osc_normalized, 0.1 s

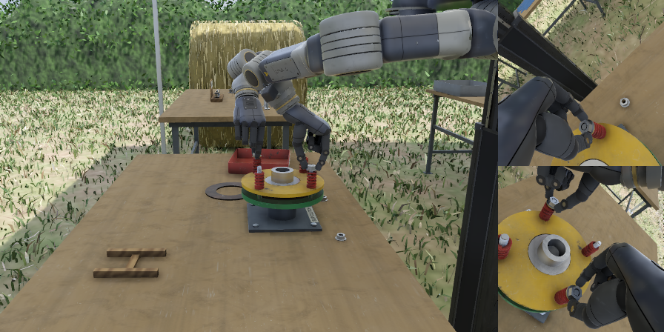R 504 -56 155, 0 0 -100, -11 99 0, 10, tips 14 29 124, 15 64 125, 6 44 74, -10 40 66, -22 39 60. L 383 62 156, -1 0 -100, 98 -19 -1, 6, tips 12 -32 124, 17 -62 126, 7 -45 63, -11 -43 56, -22 -42 51. Base. Camera 552 992 424, -3 -96 -28, -100 3 -1

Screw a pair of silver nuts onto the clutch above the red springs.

[0.003, -0.006, -0.005, 0.000, 0.000, -0.090, 0.82, 0.000, 0.000, 0.000, 0.000, -0.006, 0.000, 0.000, 0.000, 0.000, 0.000, 0.000, 0.000, 0.000, 0.000, 0.000, 0.001, -0.003, 0.000, 0.005, -0.012, 0.232, 0.76, -0.005, 0.010, 0.001, 0.000, 0.000, 0.000, 0.000, 0.000, 0.000, 0.000, 0.000, 0.000, 0.000, 0.000, 0.000, 0.000, 0.000, 0.000]
